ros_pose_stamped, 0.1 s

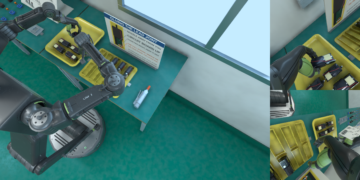R 487 -33 933, 51 -21 -84, -33 85 -41, 63, tips 15 8 124, 24 86 126, 6 86 125, -10 41 65, -21 39 60. L 552 182 908, -26 -13 -96, -95 21 23, 37, tips 15 -21 124, 23 -72 125, 6 -73 125, -10 -42 57, -22 -41 51. Base. Camera 145 -580 1797, 30 20 -93, 55 -84 0
right_pose: {position: {x: 0.4872, y: -0.0331, z: 0.9335}, orientation: {x: -0.217, y: 0.934, z: -0.165, w: 0.233}}
right_gripper: {position: 0.0626}
right_thumb: {thumb_x: 0.0146, thumb_y: 0.0081, thumb_z: 0.1245}
right_index: {index_x: 0.0239, index_y: 0.0858, index_z: 0.1256}
right_middle: {middle_x: 0.0059, middle_y: 0.0857, middle_z: 0.1250}
right_ring: {ring_x: -0.0097, ring_y: 0.0408, ring_z: 0.0654}
right_little: {little_x: -0.0214, little_y: 0.0389, little_z: 0.0595}
left_pose: {position: {x: 0.5524, y: 0.1822, z: 0.9077}, orientation: {x: 0.628, y: -0.764, z: -0.035, w: 0.143}}
left_gripper: {position: 0.0365}
left_thumb: {thumb_x: 0.0150, thumb_y: -0.0209, thumb_z: 0.1243}
left_index: {index_x: 0.0234, index_y: -0.0721, index_z: 0.1249}
left_middle: {middle_x: 0.0065, middle_y: -0.0727, middle_z: 0.1249}
left_ring: {ring_x: -0.0100, ring_y: -0.0416, ring_z: 0.0567}
left_little: {little_x: -0.0216, little_y: -0.0415, little_z: 0.0515}
base: {forward: 0.0000, left: 0.0000, turn_left: 0.000}

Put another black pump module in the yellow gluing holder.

right_pose: {position: {x: 0.4693, y: -0.0022, z: 0.9479}, orientation: {x: -0.280, y: 0.886, z: -0.214, w: 0.302}}
right_gripper: {position: 0.0628}
right_thumb: {thumb_x: 0.0147, thumb_y: 0.0082, thumb_z: 0.1245}
right_index: {index_x: 0.0238, index_y: 0.0859, index_z: 0.1256}
right_middle: {middle_x: 0.0058, middle_y: 0.0858, middle_z: 0.1250}
right_ring: {ring_x: -0.0097, ring_y: 0.0403, ring_z: 0.0657}
right_little: {little_x: -0.0210, little_y: 0.0392, little_z: 0.0597}
left_pose: {position: {x: 0.5377, y: 0.1249, z: 0.9239}, orientation: {x: 0.588, y: -0.785, z: -0.122, w: 0.150}}
left_gripper: {position: 0.0218}
left_thumb: {thumb_x: 0.0166, thumb_y: -0.0413, thumb_z: 0.1194}
left_index: {index_x: 0.0224, index_y: -0.0624, index_z: 0.1230}
left_middle: {middle_x: 0.0061, middle_y: -0.0619, middle_z: 0.1219}
left_ring: {ring_x: -0.0101, ring_y: -0.0417, ring_z: 0.0566}
left_little: {little_x: -0.0214, little_y: -0.0418, little_z: 0.0507}
